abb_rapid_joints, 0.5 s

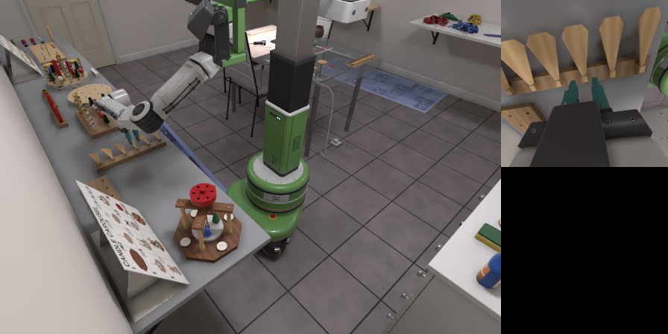R joints -5 60 97 86 -61 -84 5, 637 -314 845, -2 4 -100, -100 -1 2, 28. Torso joints 516. Base. Camera 952 977 1718, -48 -58 -66, -78 63 1
MoveAbsJ [-5.2,59.7,97.2,85.8,-61.0,-84.3,4.8], vmax, fine, tool0;
g_MoveTo 27.9;
Set_torso [516.3];
Set_base [0.0,0.0,0.0];

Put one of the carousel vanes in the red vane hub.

MoveAbsJ [-5.1,58.8,97.9,84.4,-60.1,-83.4,5.7], vmax, fine, tool0;
Set_base [0.0,0.1,0.0];
